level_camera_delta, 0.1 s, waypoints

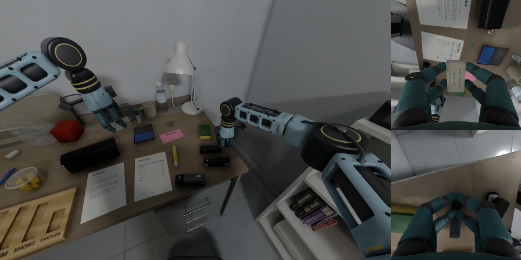R 138 502 449, -2 100 0, 15 0 -99, 0, tips 18 -6 130, 19 7 130, -19 6 129, -19 -7 129. L -273 292 362, 14 99 7, -49 0 87, 29, tips 19 22 131, 19 -23 131, -19 -23 130, -19 22 130. Base. Head 0 42. Camera 547, 0 67 74, 100 0 0

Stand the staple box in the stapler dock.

R501518499499500498501t500502499i500496499m500496500r500504500 L501502503500500500485t500494498i499509497m499508498r499492498 B500500500 E500500
